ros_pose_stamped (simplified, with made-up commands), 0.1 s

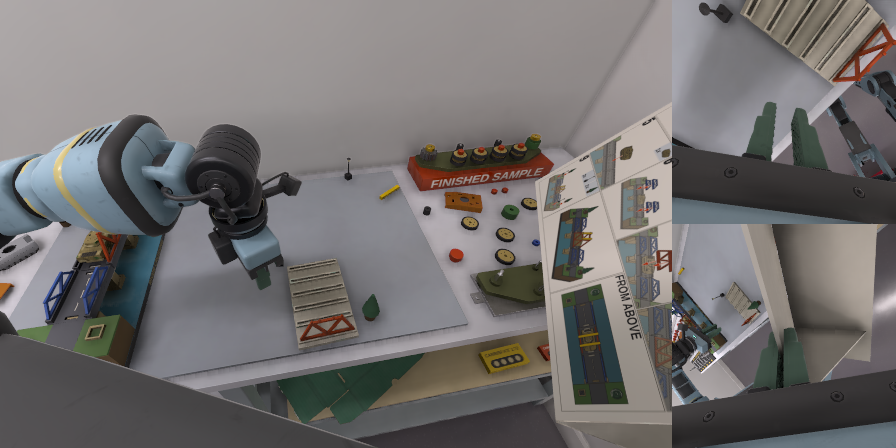R 479 -365 1257, 6 51 -86, -7 -86 -51, 3. L 379 211 995, 0 0 -100, -64 -77 0, 18. Base. Head 15 46. Camera 137 21 1405, 67 18 -72, 26 -97 0
right_pose: {position: {x: 0.4791, y: -0.3648, z: 1.2572}, orientation: {x: -0.963, y: 0.042, z: -0.018, w: 0.265}}
right_gripper: {position: 0.0027}
left_pose: {position: {x: 0.3795, y: 0.2109, z: 0.9947}, orientation: {x: -0.940, y: 0.340, z: -0.002, w: 0.001}}
left_gripper: {position: 0.0176}
base: {forward: 0.0000, left: 0.0000, turn_left: 0.000}
head: {pan: 0.262, tilt: 0.803}

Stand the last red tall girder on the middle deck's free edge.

right_pose: {position: {x: 0.4793, y: -0.3650, z: 1.2563}, orientation: {x: -0.963, y: 0.043, z: -0.017, w: 0.266}}
right_gripper: {position: 0.0033}
left_pose: {position: {x: 0.3742, y: 0.1651, z: 0.9886}, orientation: {x: -0.911, y: 0.413, z: -0.004, w: -0.003}}
